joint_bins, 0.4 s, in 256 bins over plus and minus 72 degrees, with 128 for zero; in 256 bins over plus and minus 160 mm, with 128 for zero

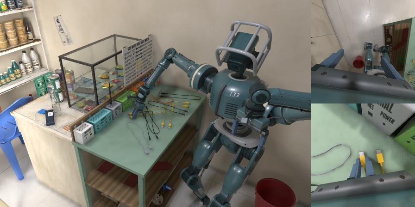R joints 31 101 -75 102 75 -22 29, 333 -570 800, 41 -9 -91, -23 -97 0, 14. L joints -6 124 36 120 -47 95 -135, 307 281 1174, 0 0 -100, 0 -100 0, 110. Torso joints 389. Base. Camera 1037 672 1800, -50 -69 -53, -82 58 2

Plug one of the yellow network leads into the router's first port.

136 127 146 139 113 92 171 0 128 129 128 128 128 128 128 255 128 128 128 128
